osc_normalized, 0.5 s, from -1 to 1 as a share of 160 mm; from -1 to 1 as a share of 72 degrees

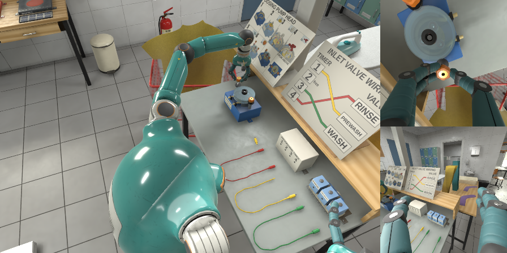R 376 -366 427, 88 47 -7, 48 -88 4, 126, tips 0 -75 146, 12 74 147, -12 74 147. L 523 502 164, 0 0 -100, -91 41 0, 18, tips 0 18 145, 12 -14 146, -12 -18 146. Base. Camera -79 -435 1050, 21 61 -76, 94 -34 -1

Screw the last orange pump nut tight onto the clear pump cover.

[0.000, 0.000, 0.000, 0.000, 0.000, 0.000, -1.00, 0.000, 0.000, 0.000, 0.000, 0.000, 0.000, 0.000, 0.000, 0.000, 0.010, 0.001, -0.035, 0.000, 0.000, 0.000, 0.96, 0.000, 0.000, 0.000, 0.000, 0.000, 0.000, 0.000, 0.000, 0.000, 0.000, 0.000, 0.000]
